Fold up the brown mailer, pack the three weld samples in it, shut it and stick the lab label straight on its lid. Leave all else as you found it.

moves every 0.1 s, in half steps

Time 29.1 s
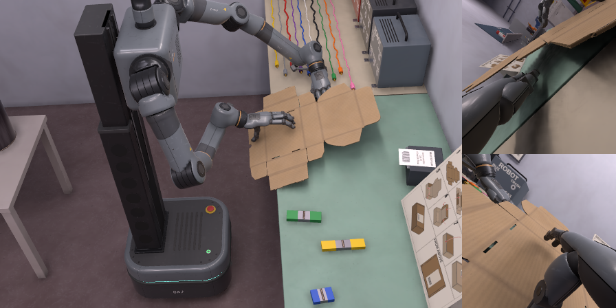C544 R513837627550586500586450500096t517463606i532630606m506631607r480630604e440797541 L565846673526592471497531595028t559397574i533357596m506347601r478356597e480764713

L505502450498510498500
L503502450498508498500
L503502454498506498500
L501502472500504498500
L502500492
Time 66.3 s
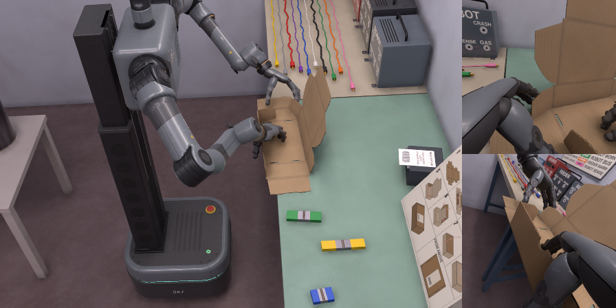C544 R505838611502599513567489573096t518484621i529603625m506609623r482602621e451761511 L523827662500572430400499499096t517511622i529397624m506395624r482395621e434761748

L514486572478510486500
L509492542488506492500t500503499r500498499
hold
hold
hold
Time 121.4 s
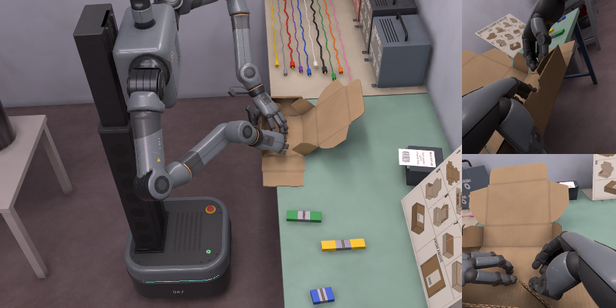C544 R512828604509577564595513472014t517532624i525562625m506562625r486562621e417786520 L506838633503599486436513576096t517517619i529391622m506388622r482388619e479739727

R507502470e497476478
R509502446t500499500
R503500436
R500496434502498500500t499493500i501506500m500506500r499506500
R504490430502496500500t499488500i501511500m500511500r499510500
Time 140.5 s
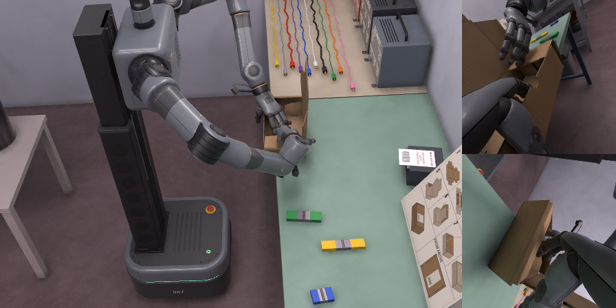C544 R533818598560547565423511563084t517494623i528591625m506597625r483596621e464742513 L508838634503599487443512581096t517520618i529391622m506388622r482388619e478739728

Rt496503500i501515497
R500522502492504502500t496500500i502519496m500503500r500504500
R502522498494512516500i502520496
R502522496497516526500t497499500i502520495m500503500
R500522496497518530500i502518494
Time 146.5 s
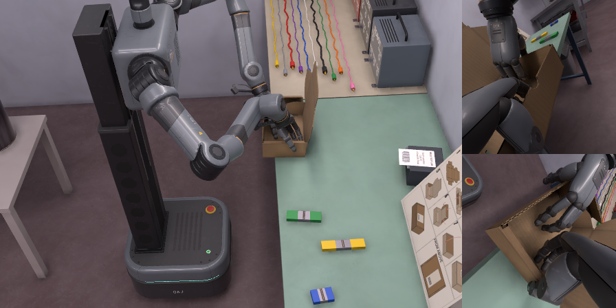C544 R527829599540584462506538592030t517525623i526575624m506569623r485569621e462766522 L507838634502599487443512581096t517519619i529393623m506388622r482388619e478739728

R508516490
R508516488 Lt500499500
R508514488 Lm500509503
R508514488
R508514488
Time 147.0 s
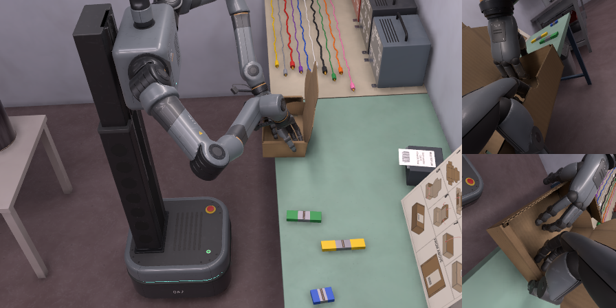C544 R527829599540584463506538592029t517527623i526576625m506570624r485569621e462766521 L507838634503599486443513581096t517518619i529393623m506388622r482388619e478739729

R508512486
R508512484t504534486m500490497
hold
R508510486
Lm500510503
Lt500501500m500510502
R506512486
hold
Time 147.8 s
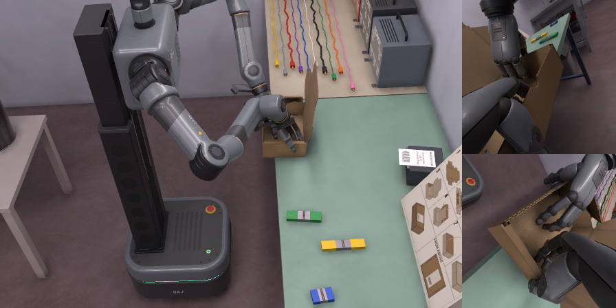C544 R527829598540584463506538592029t517529622i526577625m506571624r485569621e461765520 L507838634502599486443512581096t517519619i529393623m506387621r482388619e478739728

R506512490490504502500
R502514496490506510500
R500516502492508518500 Lm500511503
R496520508493510522500 Lt499499500
R490522512493510522500
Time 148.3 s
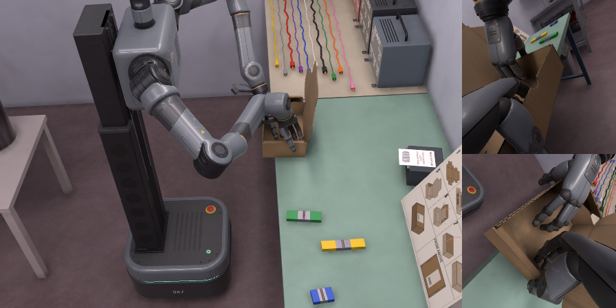C544 R528829599531587461507538592029t518528623i526575625m506570623r485569621e464766523 L508838634502599487443512581096t517519619i529393623m506388621r482388619e478739728

R484526516495508524500
R483528520495508526500
R481530526495508528500t504537485m500492499 L496518502m500509504
R479532531495506528500 Lm500508504
R481532533495506526500 L496520502m500506504
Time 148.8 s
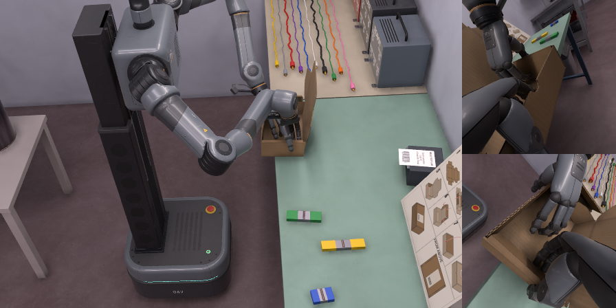C544 R525830602512592462509537592030t515520623i525568623m506566622r485569621e467767527 L507837634503599487443513581096t517518619i529393623m506393623r482388619e478739729

R483534530493506524500 Lm500504503
R485534522492502518500 Lm500502503
R508504502500500500500i499487496 L506504504500500502500m500500502 B500500500
Lm500498502
L506506500502502504500m500497500
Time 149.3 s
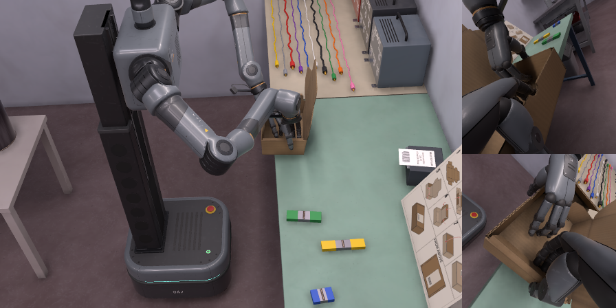C544 R525830603508593465510534594027t515525622i526568624m506569624r485569621e467767527 L508837635505599485442515580096t517518619i529393623m506394625r482388619e476741731

Rt506536486i499483494m500490496 Lm500496499
L502504496m500495498
R500510502t505529490i499486496m500491497
R498510502t502511498i500494499m500497499 L504504500m500497498
R496512502490500502500t500499500i500501500m500500501 L504506502i501495498
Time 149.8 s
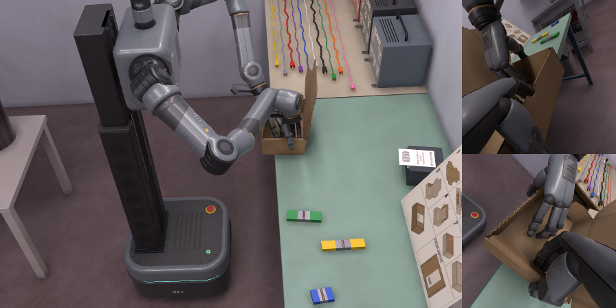C544 R525830603508593465510535593029t515524623i526569624m506569623r485569621e468767527 L508838634504599486442513581096t517518619i529392623m506388622r482388619e477740729

R496514500490500504500t500499500m500501500r500502500
R494516500492500506500t500500499i500502500m500502500r500503500 L502506500i500497498
R494516498t501501499i500503500m500503500r500503500 L502508500
R494514498494502504500t501500499i500504500m500504500r500504500 L502510500t500501499
R496512498494502504500t501500500 Lt500501500
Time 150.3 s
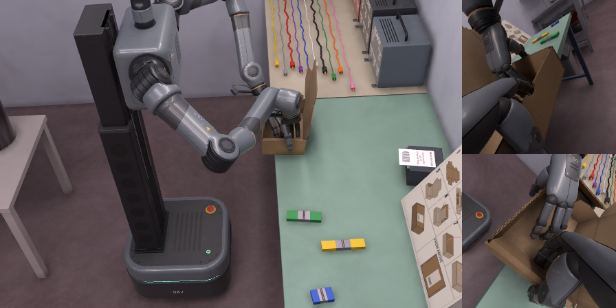C544 R524831603505592461509538592038t514519622i526574623m506574623r485573621e469767529 L508838634504599486443514581096t517519618i530389621m506387621r482388619e477741729

R498512498496500504500m500502501 L502512502
R496512500496500506500m500502501 L502514502i500501500r500501500
R494514498t503502501i500501501m500503502r500498500 L500514502t500495501i500503501m500501500r501505502
Rt504513499i500496500m500501501r500497500 Lt500492502i500504501m500502501
Rt504524496i499489499m500497500 L502512500t500494502
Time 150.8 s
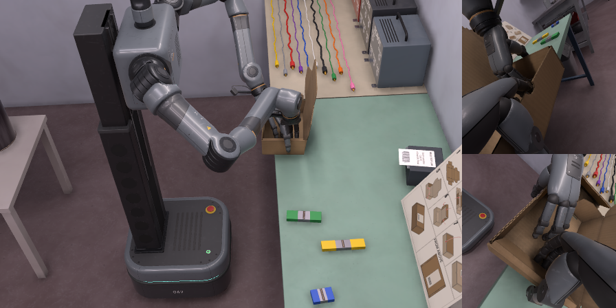C544 R523832603502591460508540591039t516521622i526576624m506576624r485572621e469768530 L508839634505599485443515581096t517515620i529392622m506387620r482391620e476742730

Ri499487498m500493499 Lt500494502i500503501m500503502
R500508498t502519496i499485497m500491498r500499500 Lt500491503i500504502m500504502
Rt501517496i499485497m500491498 Lt500492502
R500508500t501517496i499485497 Lt500495501r500502501
Rt502518496i499485497 Lt500501500i500502501r500503501
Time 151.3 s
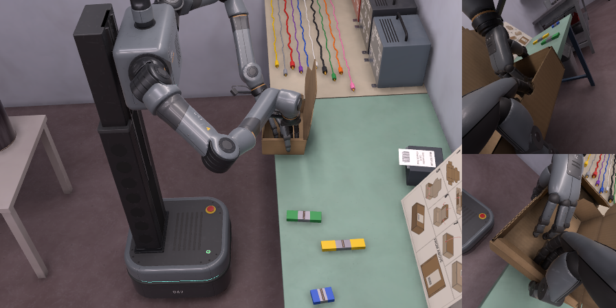C544 R523832602502592460508539592030t516527622i526573624m506573624r485571621e469768529 L508839634506599485443516580096t517506623i529394623m506388621r482392621e476743730

R500506498t502519495m500491497 Li500504502m500510504r500504500
R500506496 Lt500499502i499506503r501509500
Rt502520495i499484496m500490497 Lt500498501m500509503r501509500
R500506498 Lt500499501i500504501
R500506496t502521494i499482495m500489496 Li500502500m500507502
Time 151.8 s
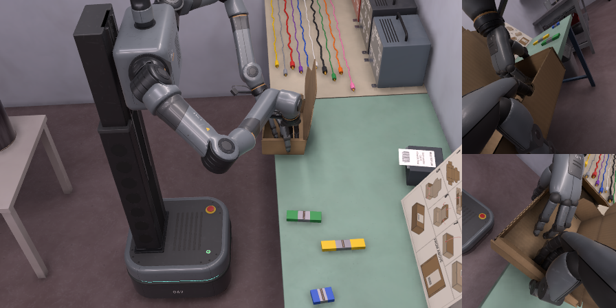C544 R523832602502592461508539592028t516529621i526573624m506574624r485571621e468767529 L508838634506599484443516581096t517508623i529399625m506390623r483400620e476743730

Lt499501500
Rt502521493i499481495m500488496 Lm500506502
R500506498 Lt499500500
Rt502522493i499480495
Rt502523492m500487495
Li500499500
Rt503524491i498479494
hold
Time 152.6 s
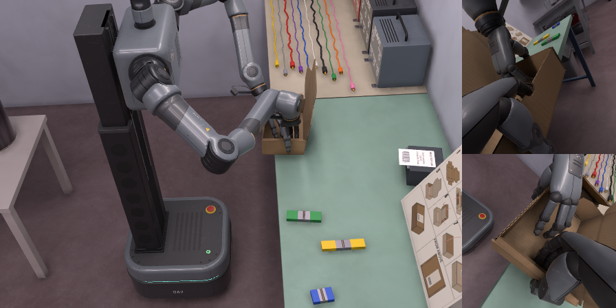C544 R523832601502592461509539592026t515531621i526572624m506573624r485571621e468767529 L508838634506599484443516581096t517509623i529397624m506390623r483400620e476743731

Lt500501500i500501500
Li500501500m500506502r500501501
Lt500505498i500497498m500502500r500496500
Lt500508496i501492496m500498498r499489498
Lt500509496i501491496m500496498r499488497
Lt500508496i501492496r499488496
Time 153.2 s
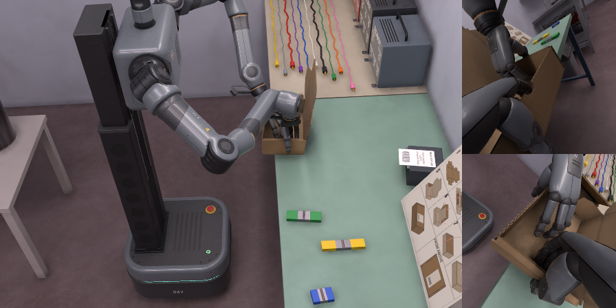C544 R523832601502592461509539592026t515531621i526572624m506573624r485571621e468767529 L508839634506599485443516580096t517516620i529392622m506387621r482393620e476743730

Rt502523492m500486494 Lt499504499i500503501m500502501r500498500
Lt499491503i499513504m500507502r501505503
Lt499476508i499521506m500511503
Lt500473507i499519504m500512503
Lt500486504i499514504m500511504r500503501
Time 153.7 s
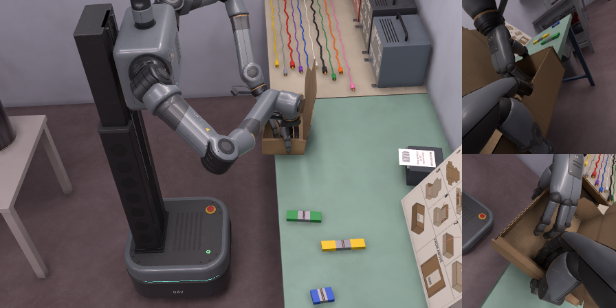C544 R523832601502592461509539592026t515531621i526572624m506573624r485571621e468767528 L508839634505599485443516581096t517507623i529397623m506389621r482392620e476743730

Lt500487501i499518503m500519504r501507501
R500504500496500502500 Lt499500499i499513502m500515503r501512500
R500504498498500502500 Lt499506498i499509501m500513502r501513500
L498518506t499510498i500505501m500510502
R500504498500498500500 L498520508t499506499i499507500m500513501r501508500
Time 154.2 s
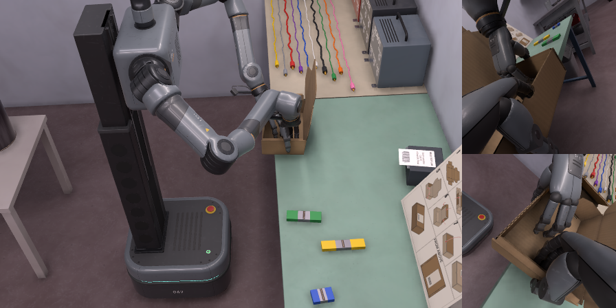C544 R523833601502592462509538592025t515531621i526572624m506573624r485571621e468768528 L508838633506598484443517580084t518500625i528404625m506395623r483404621e476743730

R500504496t501522493 Lt499503500m500512502r501508500
R500504496500498500500 L496522508t499502500i499506500
R500504496500500500500 L496522508t500502500
R500502496502500502500 Lt500501500i500504501
R500502496502498502500 Lt500501500
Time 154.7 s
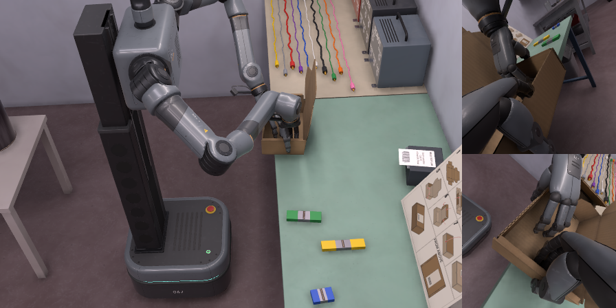C544 R523833601502594465509535593024t514532621i526572624m506573624r485571621e466768527 L508838633507598484443517581092t518509623i528405624m506396623r483408620e475743731

R500502496502498500500 Lm500511501
R500502496502498500500
R500500496502498500500
Lt499500500
Li500503500
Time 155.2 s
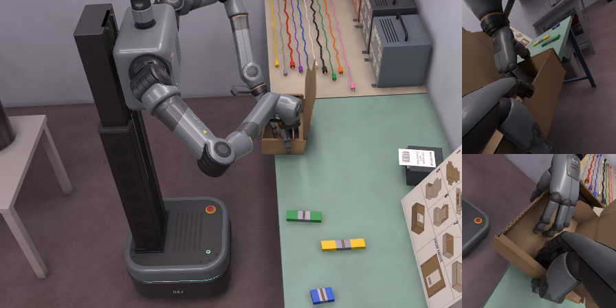C544 R523833601502595468509532594023t514533621i526572624m506573624r485571621e465768526 L508838633507598484444517581092t518510623i528405624m506397623r483408620e475743731

hold
R502500496
hold
Rt503520493m500485494
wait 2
L496520508t499501499i500501500m500507501r500502501
L496516508t499508497i501491498m500498499r499491499
L498512508t499515494i502480493m500488496r498483497
L498510506t500517493i502478492m500485494r498475493
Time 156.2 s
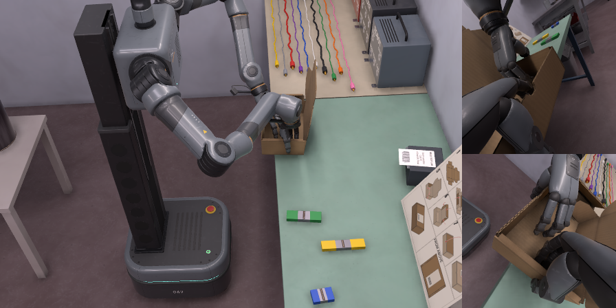C544 R523833601502594467509532594023t514532622i526571624m506572624r485571621e466768526 L508839634505599485443515581096t517520619i529392621m506389620r482396619e476742730

R500500498 L502506502t500513493i502483492m500486494r498478493
Lt500510494m500489494r499486494
Lt500508494m500495497r499495497
Lm500500499r500499499
Lt500501499m500502501
Lt500499500
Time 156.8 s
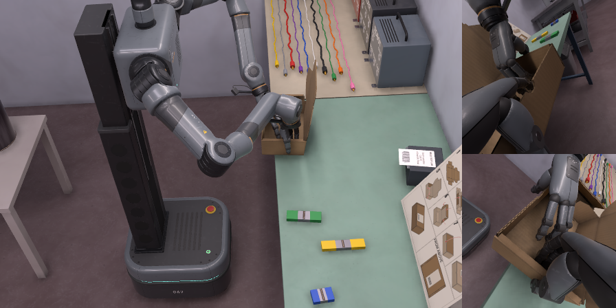C544 R523833600502595467509532594023t514531622i526570624m506571624r485571621e465768526 L508839634503599486443513581096t517532611i531380614m506378615r481379612e477741729

Lt499499500m500501501
hold
Lt499500500
Lt499501499
hold
Lt499502499
hold
Lt500502499
Rm500487493
hold
R498500500 L498500500
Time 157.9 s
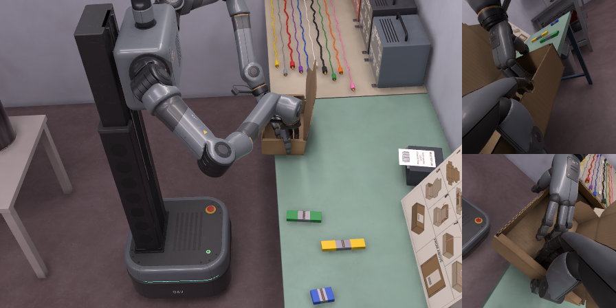C544 R523833600502595468509532594023t514531622i526570624m506570624r485571621e465768526 L508839634503599486442513581096t516534610i531380614m506379616r481379612e477741729

R496498500 L496498500
hold
hold
hold
L500502500
L500506500
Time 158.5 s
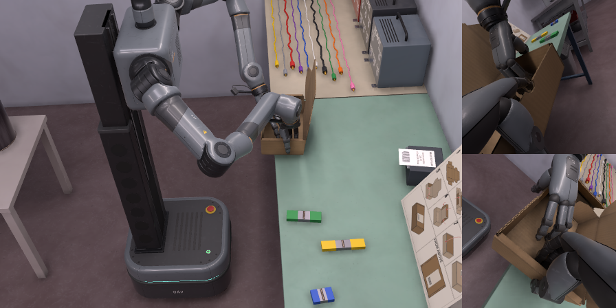C544 R522833600502595467509532594022t514531622i526570624m506570623r485571621e465768526 L507839634503599486442513581096t516534610i531380614m506379616r481379612e477741729

L500508500
L500508500
L500508500t500496503i500502501m500501501r500504503
L500510500t500490506i500504502m500503501r501505504
R500498500502498500500 L500512500t500485509i500507503m500504502
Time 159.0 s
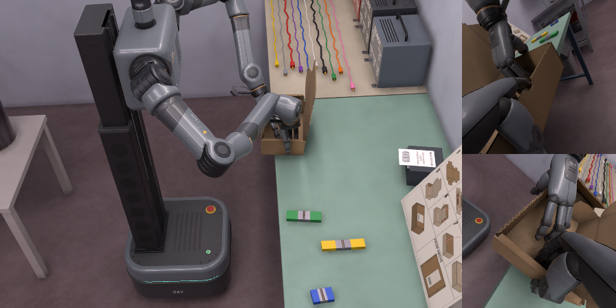C544 R522833600502595468509532594022t514531622i526570624m506570623r485571621e465768526 L508840634504599486443514581096t516529613i530382616m506379615r481382615e477743730

R500496498504498498500 L500512500t500487507
R500494498504500498500 Lm500504502
R500492498506500498500 Lt500496502i500502501r500502501
R500492496506498498500
R500492496506498498500 Lr500503502
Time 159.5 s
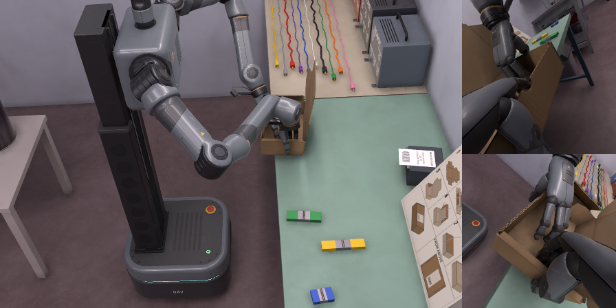C544 R522833600502596472509527596022t514532622i526570624m506570624r485571621e463768524 L508840634505599485443516581096t517518620i530385617m506379615r481383615e476744730

R502492496506498500500 Lt500503499i500500501
R502494496506498500500t503520493m500487493 Lt500505498i500499500m500503502
Rt504524491i498477493m500481491r500496500 Lt500506497i500499500
R500494498r501494500 Lt500498499i500505503m500509506r501509505
Lt500497500r501510505
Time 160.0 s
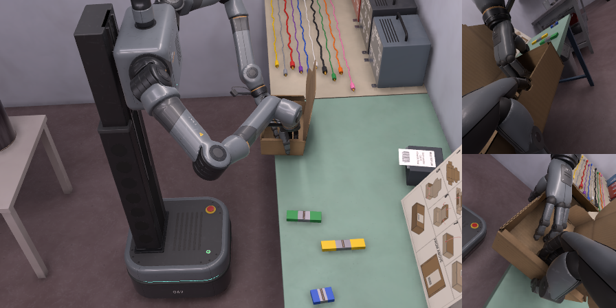C544 R522833599502597475509525597020t514532622i525568624m506569624r486567621e462768523 L508840633506599484444516581096t517521618i530385618m506379617r481384617e476744730

Rt504525491i498477493m500482491r500496500 Lt500497500
Rt504526490i498477492m500481490r500495499 Li500502502
Lt500501499
Rt504527490i498476492m500480490r500495498 Lm500507503
hold
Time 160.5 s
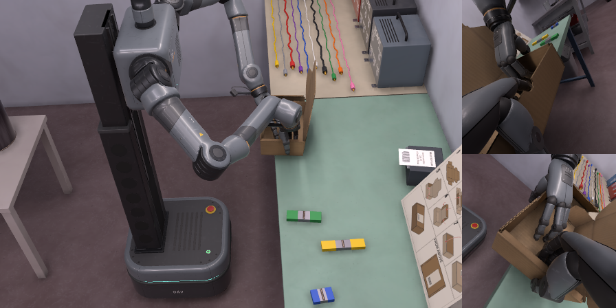C544 R522833599502597475509524597017t514532622i525566624m506566623r486564620e462768523 L508839633506599484444517581096t517520617i530386620m506381618r481386618e475744731

Rt504529489m500484491r500497499 L498518506t500501500
R502494498500500498500 L498518508
Rt504530488i498477491m500483491 L498520508
L500520508
L500520510
L500522510
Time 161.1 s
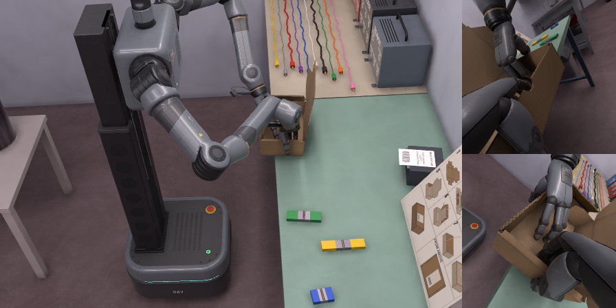C544 R522833599502597476509524597017t514532623i525566624m506566624r486563620e462768523 L508840634506598484444517581096t517521617i530386620m506380618r481386618e475745731

R502494496 L500522510
hold
R502492494 Li500502500
R502492494 L500520510
R502494492
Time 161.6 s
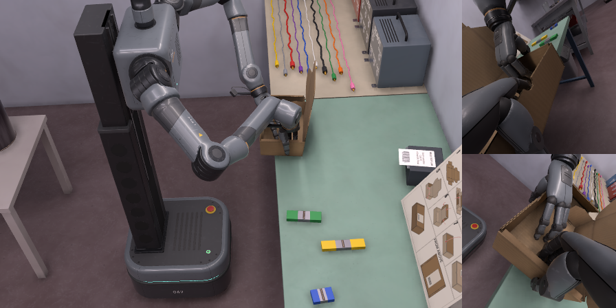C544 R521833599502597476509524597016t514533622i525566624m506566624r486563620e461768522 L508840634507598484445517581096t517521617i530386619m506380618r481386618e474745731

R502494492
R502494490
hold
Lt500502500i500498499m500503500r500502500
R502494494 Lt500506498i501494496m500500498r499494494
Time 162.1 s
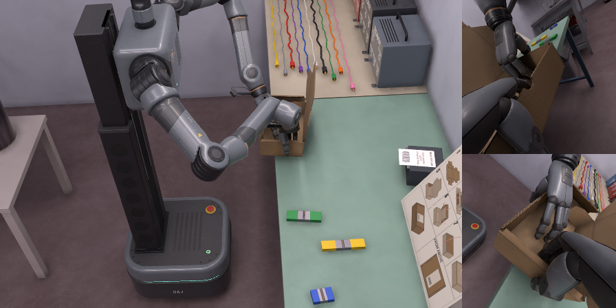C544 R521833598502597476509524597016t514534622i525567624m506566624r486563620e461767522 L507840634506598484445517582096t517521617i530385618m506378618r481384617e474745731

hold
Li500498499m500504501r500498498
Lt500503499i500499499m500506502r500499499
Lm500508503
Lm500509503
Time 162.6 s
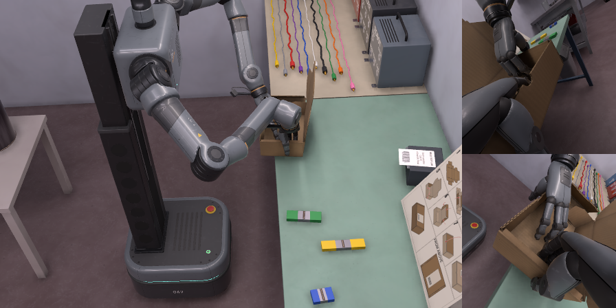C544 R521832598502597476509524597016t514534622i525566624m506566624r486563620e461767521 L507841634505599484444516581096t517527615i531379614m506373613r480378611e475745731

Rt503521492i499481494m500487494r500499500 Li500501500m500510504
Rt501507498i500494498m500495498 Lm500511505r500501501
R498500500496498500500t500499500i500501500m500501500r500501500 Lm500512505
Rt500499500i500501500m500501500r500501500 Lm500513506
R500500500496500500500t500499500i500501500m500502500r500502500 Lm500513506
R500502500t500499499m500502499r500502500 Lm500513505
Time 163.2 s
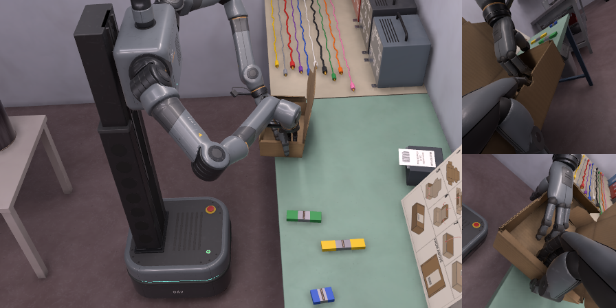C544 R521833598502597474509525596022t514531623i526571625m506568625r486565621e462767522 L507841634505599485444516581096t517527615i531380614m506375614r481379612e475745731

R498504500496500500500i500499499r500502500 Lt500501499m500514506
R498506502498502502500
R496508504498506504500m500501500 Lm500515506
R496508506500506504500
R496510506500506506500t503500501r500499500 Lm500516505
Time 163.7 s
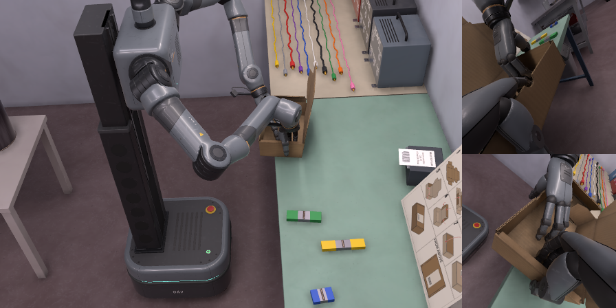C544 R521833598499596473511527596024t514529622i526571624m506568623r486567621e462768523 L508841634506599484444516581096t517529614i531380614m506377615r481379612e475745731

R496510504t503504500i500498500m500501501 Lt500500499
Rt503509498i500496499m500500501 Lt500501499
Rm500501501 Lt500502498m500516505
R496506502t501510497i500496499m500501501 Lt500503498
Rt503521493i499490498m500498500
